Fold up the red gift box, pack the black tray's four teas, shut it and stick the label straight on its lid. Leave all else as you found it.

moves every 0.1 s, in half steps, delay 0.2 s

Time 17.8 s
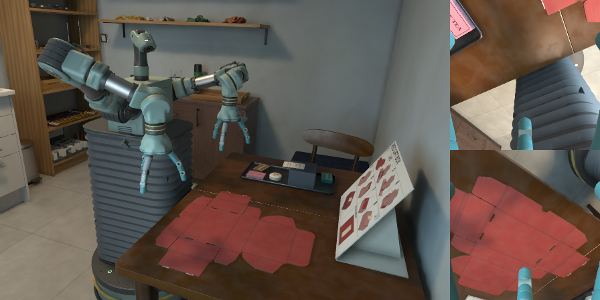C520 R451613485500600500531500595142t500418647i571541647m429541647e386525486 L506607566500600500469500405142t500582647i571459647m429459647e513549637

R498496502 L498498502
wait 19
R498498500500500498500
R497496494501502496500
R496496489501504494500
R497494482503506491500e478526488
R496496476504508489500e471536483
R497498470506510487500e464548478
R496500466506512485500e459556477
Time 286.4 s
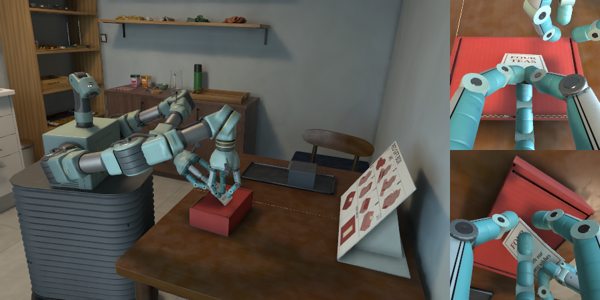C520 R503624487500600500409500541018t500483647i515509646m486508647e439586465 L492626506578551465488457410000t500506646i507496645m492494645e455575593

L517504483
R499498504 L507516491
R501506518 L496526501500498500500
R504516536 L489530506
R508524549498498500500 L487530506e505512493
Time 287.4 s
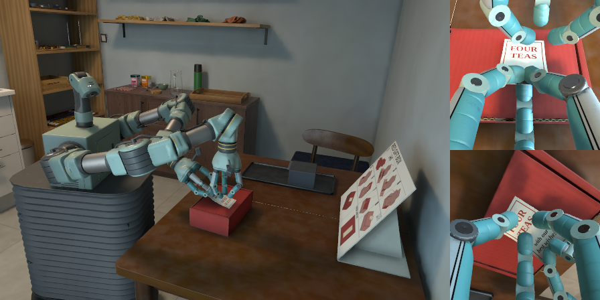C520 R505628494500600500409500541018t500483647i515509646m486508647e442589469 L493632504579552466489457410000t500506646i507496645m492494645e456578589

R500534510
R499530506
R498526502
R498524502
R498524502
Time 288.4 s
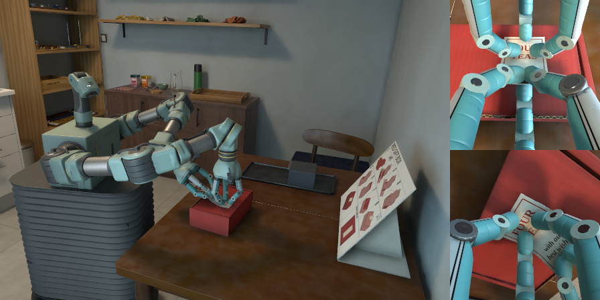C520 R506637498501600500409501541015t500484646i514508645m487508646e444594469 L492634504579552466489457410000t500506646i506496645m492494645e455577589

Ri502501502m496502502
hold
Rt500496502i503502502
Rm495503502
Rt500496503i504503503m495503503 L500498502
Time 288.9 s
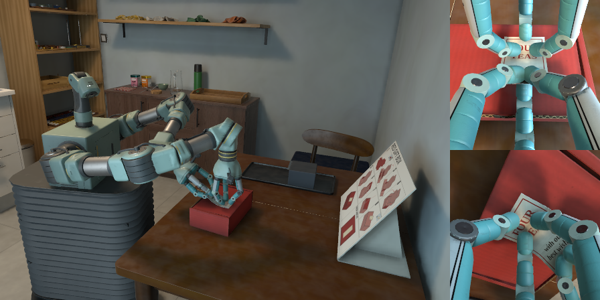C520 R506637498502600499409502541014t500485646i513507646m487507646e444594469 L492634504579552466489457410000t500506647i506496645m492494646e455578589

Rt500495503 L501498504
hold
Ri505503503m494504503
Rt500494503i505504503
hold
Ri506504503m493504503
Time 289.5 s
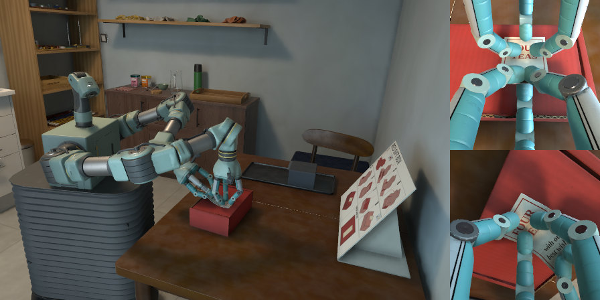C520 R506637498502600499409502541014t500485646i513507646m487507646e444594469 L492634504579552466489457410000t500506647i506496645m492495646e455578589

Rt500493503i506505503
Rm493505503 L500494502t500497498i497502498m503502498
Ri507505503m493505503 L500490502t500501500i499500500m500501500
Rt500492503 L500488502t500502500i501499500m499499500
Ri508506503m492505503 Lt500503500i503498500m498499500
Rm492506503 L498494502t500503500i504498500m497498500
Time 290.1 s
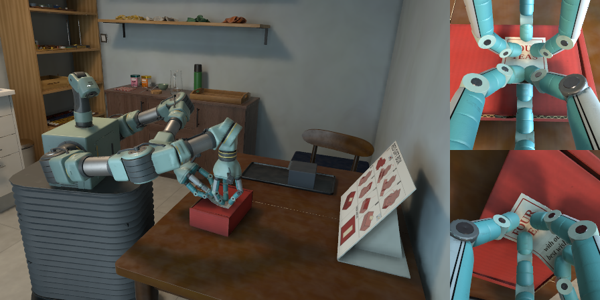C520 R506637498502600500409502541015t500485646i513507646m486507646e444594469 L493633504579552466490457410000t500507647i507496645m492495646e455577589

Rt500491504m492506504 L494496503t500503500i502499500
Ri509506504 L490496504m498499499
Rm491506504 L489496506
Rt500490504i509506504 L487498506m501500498
L483498507
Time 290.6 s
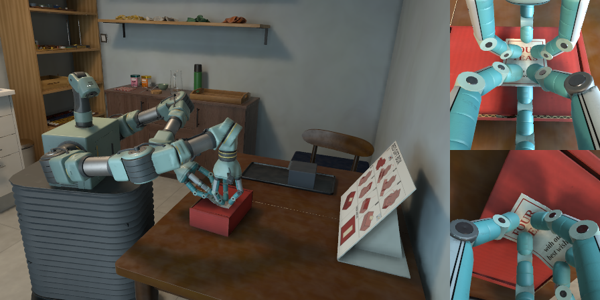C520 R506637498502600500409502541015t500485646i513508646m486508646e444594469 L492632505579552466490457410010t500511647i510494646m486492647e455577589

Rt500489504i509506504 L483498507m503501497
Rm491507504 Lm503501497
Ri510507504m490507504
Rt500488504 Lm504501497
Lm503501497
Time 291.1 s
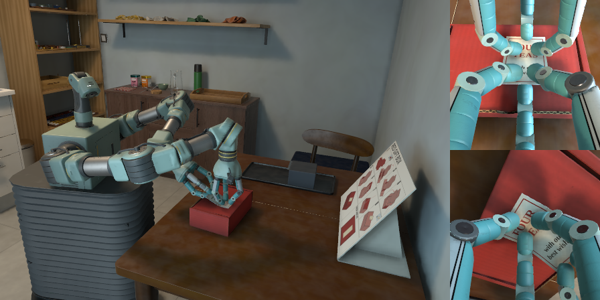C520 R506637498501600500409501541015t500485646i514508646m486508646e444594469 L491632505579551466489457410011t500511647i510494646m485492647e455576589

Rt500488504m491506504 Lt500503500i501500500m501500501
Rt500489504m492506504 Li501499501m500501502
Lt500502500i502499501
Rm493505504
Rt500490504m494505503 L502500500m500500501
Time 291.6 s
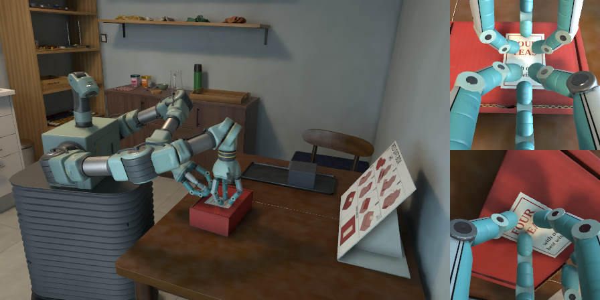C520 R505637499501600500409501541021t500483646i516509647m484509647e444594469 L490632506579551466489457410010t500513647i510494646m489493645e454576590

Ri505505503 L502502500
Rt500491504i505504503
Ri504504503m495504503
hold
Rt500491503i503503503m496504503
Rt500492503
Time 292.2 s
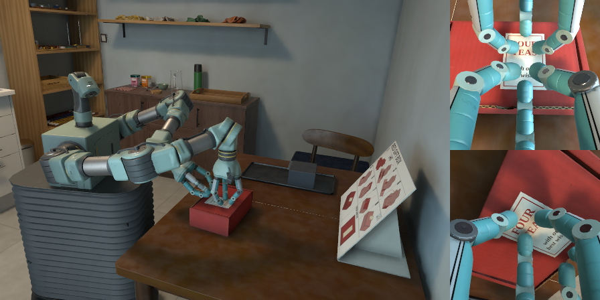C520 R506636499501600500409501541022t500482647i517510648m484509648e444594469 L490633505579552466489457410012t500514647i512493646m488493647e454576589

Ri502503502m496504502 L498496502t500504500i504498500m497498500
Ri502503502m497504502 L480488514m496498500
R500522498t500493503i501502502 L458476529
R500502498t500494502 L449462557t500509500i509495500m491495500
R502484498t500490502i504504501m494505501 L453450583t500513500i512493500m488493500
R513482494t500486501i508506500m491507500 L463442604
R521482492i509505500m491506500 L468442607
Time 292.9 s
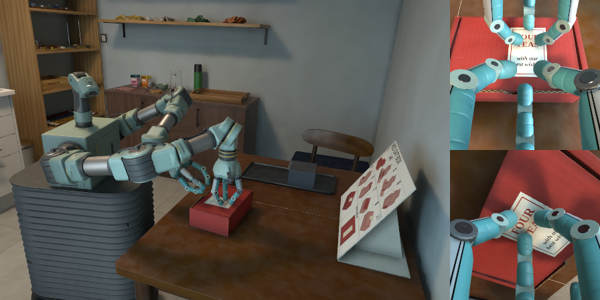C520 R506636499501600500409501541022t500482647i517510648m483509648e444594469 L485630509579551466489457410022t500519647i516491646m484491647e453572592

R519488495t500498499i503501499m498501499 L474454584
R512496498t500505498i499498498m502498498
R504508499t500507498m504497498
R500516498i498498499m503497499
R498520500
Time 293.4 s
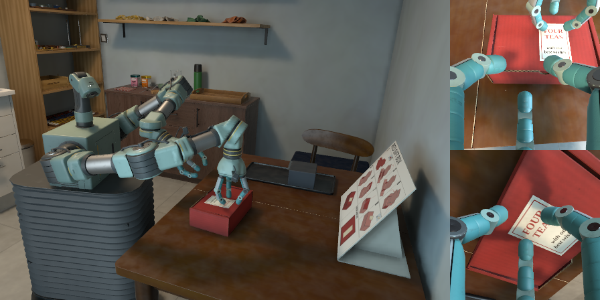C520 R509635497500600500409500541038t500473647i522514647m477514647e445593473 L480621526579551466489457410045t500530647i527485646m473485647e451563608

R498516500
R496498503
R494482503
R479480510i499500500
R464482516
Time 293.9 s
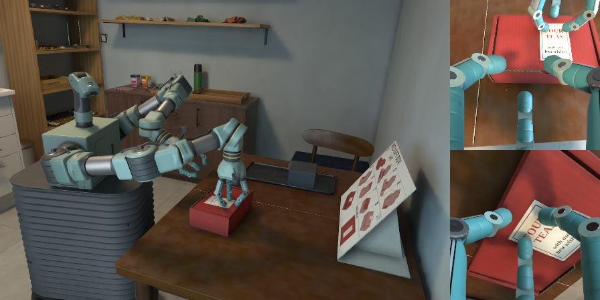C520 R509637497500600500409501541032t500476646i521512647m479512646e445594472 L479621527579552466489457410046t500530647i527485646m473484647e451563608

R464498516
R473514511
R489522504
R496520503
R498498502
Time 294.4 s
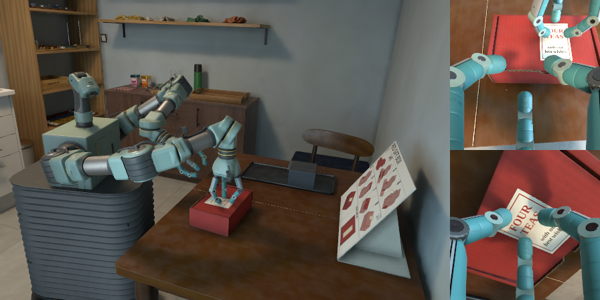C520 R505636499500600499409500541032t500476646i521512646m479512647e443593469 L479621526579552466489457410046t500530647i527485646m473484647e451563608

R495482505
R480478512
R465480518t500500501
R464498516
R473514511
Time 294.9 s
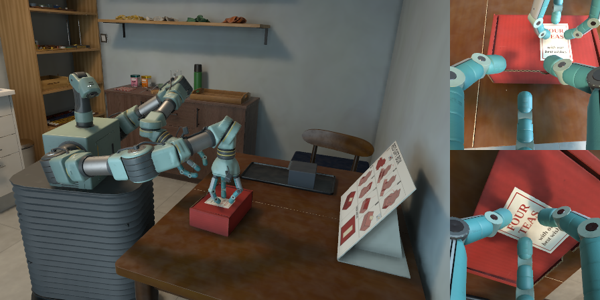C520 R504636499500600500409500541032t500476646i520512646m479512647e443593468 L480621526579552466490457410046t500530647i527485646m473484647e451563608

R489522504
R496520503
R498498502
R494482503t500499500
R479478510
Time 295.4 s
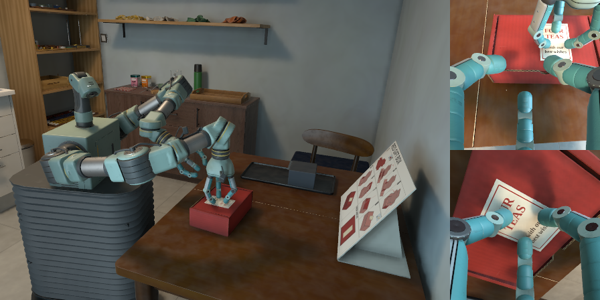C520 R500637501501600499409501541031t500477647i520512646m479512647e441593465 L480621526579552466489457410046t500530647i527485646m473484647e451563608

R464482516
R464498516
R475514510
R489522506
R496520503
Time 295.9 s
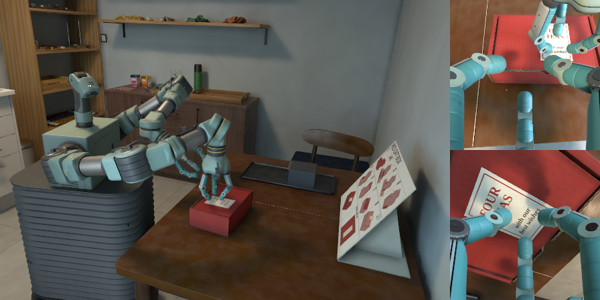C520 R496635503500600500409500541032t500476647i520512646m479512647e440591463 L480621527579552466489457410046t500530647i527485646m473484647e451563608

R498494502
R496472499t500495500i504502500m496502500
R489454484504500499500t500485500i511506500m489507500
R481442461510500496500i512507500m488507500
R466448431515500493500t500491500
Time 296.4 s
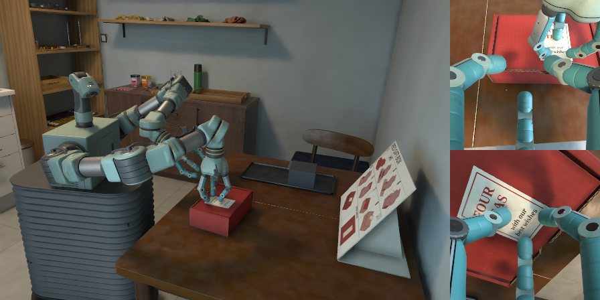C520 R495636503500600500409500541035t500474647i522513646m478513647e440592463 L480621526579552466490457410046t500530647i527485646m473484647e451563608

R455458406521500490500
R449468391525500490500
R446472386527500489500
R445474384527500489500
R445474384525500490500
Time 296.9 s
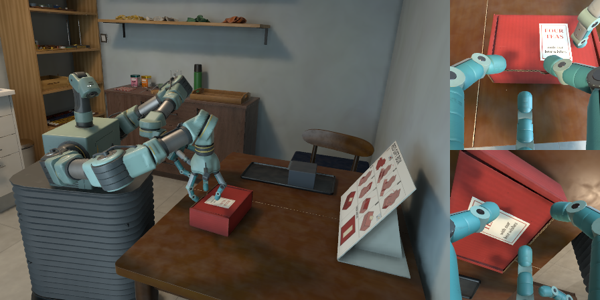C520 R488627488505599511409500541060t500462647i533519647m467519647e430590449 L480621526579552466489457410046t500530647i527485646m473484647e451563608

R445474384525500490500
R448474389523500490500
R462480419517500493500
hold
R489494486
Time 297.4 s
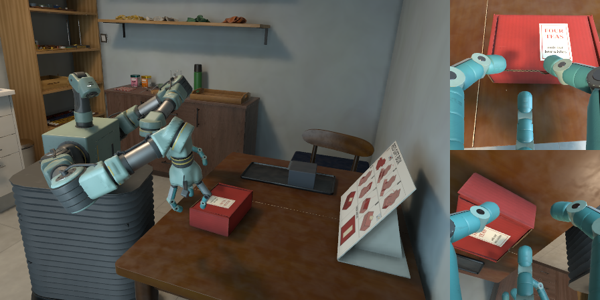C520 R478622466513595528409500541060t500462647i533519647m467519647e412596432 L480621526579552466489457410046t500530647i527485646m473484647e451563609

hold
hold
hold
hold
hold
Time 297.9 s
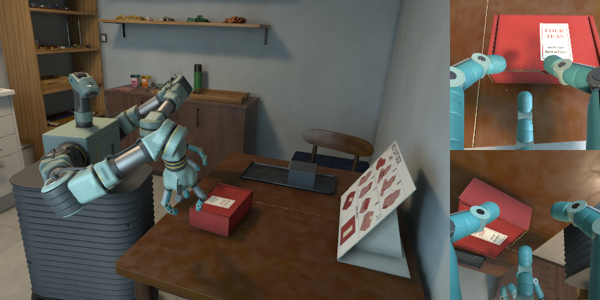C520 R476622462513594531409500541060t500462647i533519647m467519647e408598429 L480621527579552466490457410046t500530647i527485646m473484647e451563609

R501496504 L496496503
L496494503
hold
L496494503
R498496502
hold
